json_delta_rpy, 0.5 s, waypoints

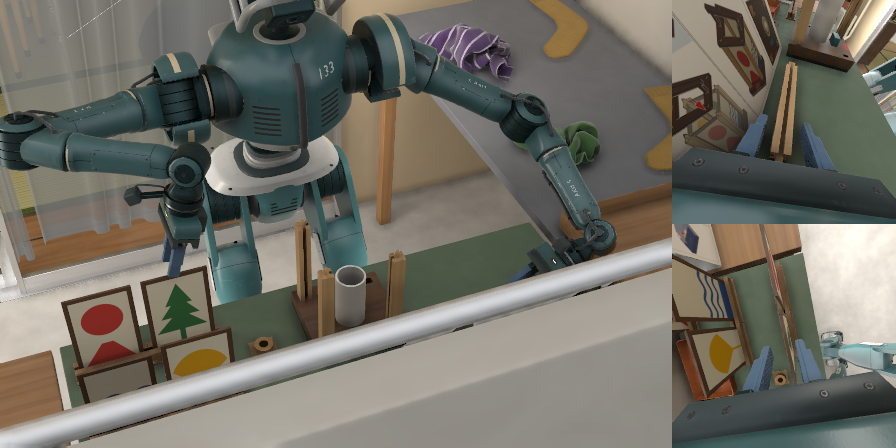R 334 -315 226, 3 -27 -96, -100 0 -3, 32. L 468 330 27, -1 -87 -50, -100 1 0, 46. Base. Camera 1559 -474 1378, -70 27 -66, 36 93 0

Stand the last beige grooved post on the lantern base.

{"right": {"position": {"x": -0.2, "y": -0.1, "z": 0.0}}, "left": {"position": {"x": -0.1, "y": -0.1, "z": -7.7}, "rotation": {"roll": 0.2, "pitch": 0.1, "yaw": 0.1}, "grip": 0.06}, "base": {"forward": -0.2, "left": -0.1, "turn_left": 0.0}}
